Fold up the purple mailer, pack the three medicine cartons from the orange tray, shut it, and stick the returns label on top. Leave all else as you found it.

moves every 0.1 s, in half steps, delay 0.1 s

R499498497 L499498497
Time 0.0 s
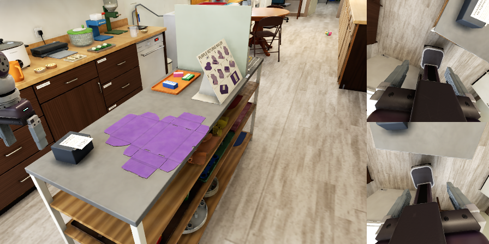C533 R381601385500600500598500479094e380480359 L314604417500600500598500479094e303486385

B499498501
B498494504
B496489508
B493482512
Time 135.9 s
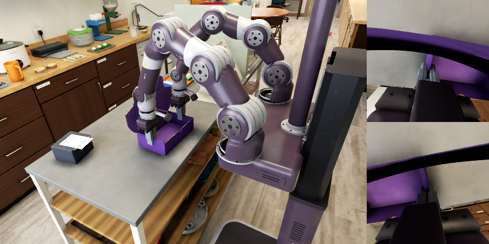C533 R487657503500600501554499584008e524544488 L455657454500600500554500584010e485542429

L499496497
hold
hold
L501502498
L501508498
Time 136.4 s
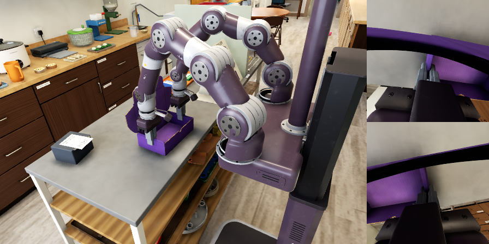C533 R487657503500600501554499584008e524544488 L455657454500600499554501584009e485542429

L501508498
L499506497
L499506497
L502506496
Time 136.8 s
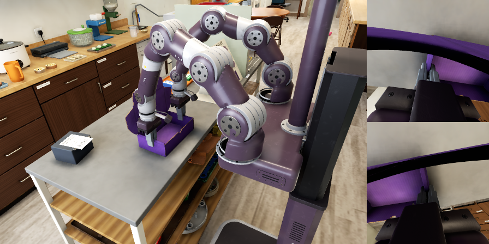C533 R487657503501600501554498584008e524544488 L455659455500600500554500584009e484543429

L502510496
hold
L502512496
hold
hold
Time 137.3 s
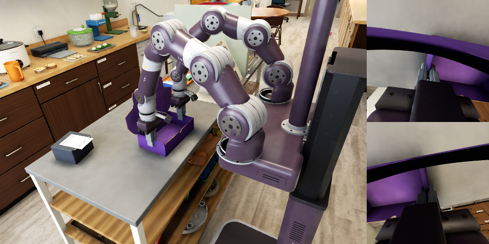C533 R487657503501600501554498584008e524544488 L455659455500600500554500584009e484544430

L502512496500500500496
hold
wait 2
L500512496499500502500
L500512496496500503500
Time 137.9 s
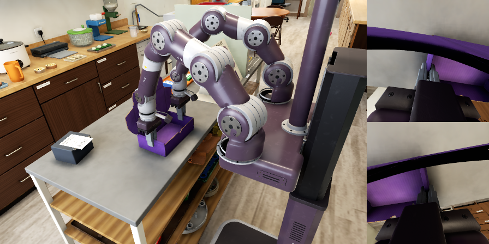C533 R487657503501600501554498584008e524544488 L455659455500600500554500584009e484544430

L500512496496500503500
L500512496496500503500
L500512496496500505500
L500512496494500504500
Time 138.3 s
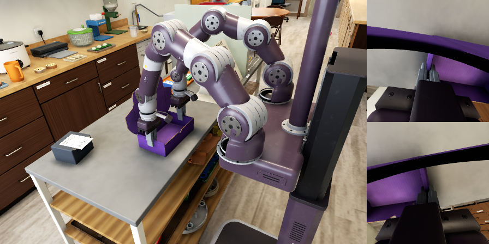C533 R487657503501600501554499584008e524544488 L455659455499600498554502584009e484544430

L500512496494500504500
L500512496494500504500
hold
hold
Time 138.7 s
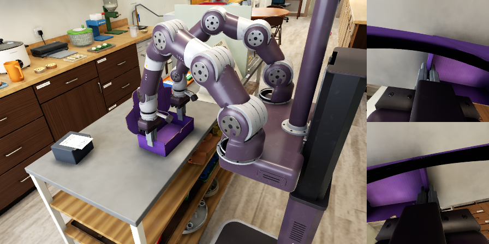C533 R487658503501600501554499584008e524544488 L455659454497600495554506584009e485544431

L499514493496500503505
L499516493
L499518493
L499522493
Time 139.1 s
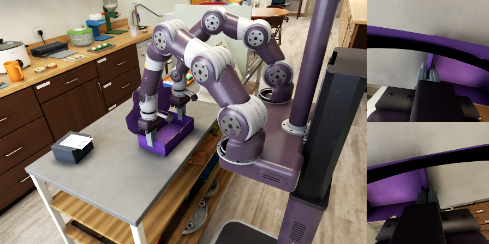C533 R487657503501600501554499584008e524544488 L455659454496600495554506584009e485544431

L499524493
L499526493
L499528493
L499530493
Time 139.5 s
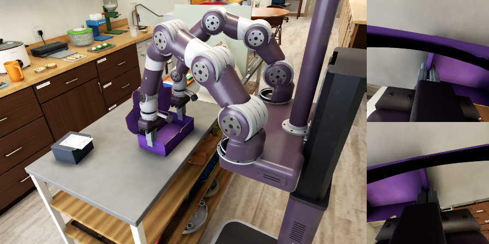C533 R487657503501600501554498584008e524544488 L455659454496600495554506584009e485544431

hold
L499532493
L499534493
hold
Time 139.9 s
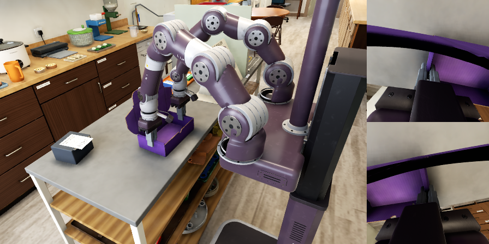C533 R487657503501600501554498584008e524544488 L455659454496600495554506584010e485544431

L499534493496498500505
hold
L499534493
hold
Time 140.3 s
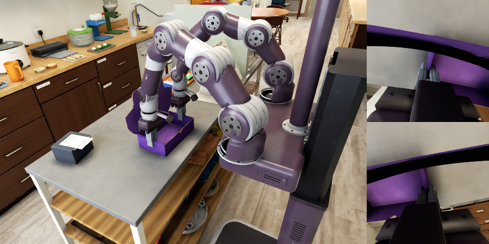C533 R487657503501600501554498584008e524544488 L455659454496600495554507584010e485545431

hold
hold
hold
L501526494498500499490
L500516496501500498500
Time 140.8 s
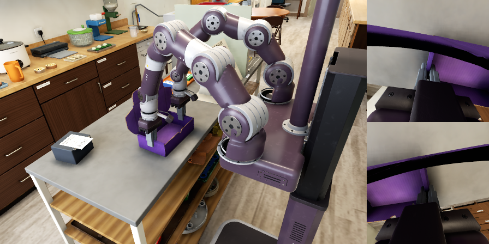C533 R487657503501600501554498584008e524544488 L455660454496600495554507584010e485545431

L502510496504500497500
L501504498504498495520
L501502498504500497500
hold
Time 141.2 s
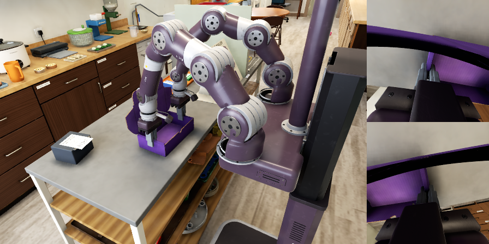C533 R487657503501600501554498584008e524544488 L455659455498600498554503584012e484544430

L504500497500500500500
hold
hold
hold
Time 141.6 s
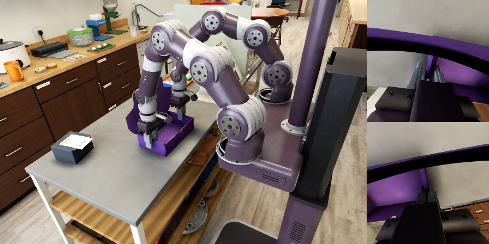C533 R487657503501600502554498584008e524544488 L455660454499600499554502584030e484544430

hold
L501490498497500501500
L501482498496500503496
L501480498496500505500
L500482496494500504500
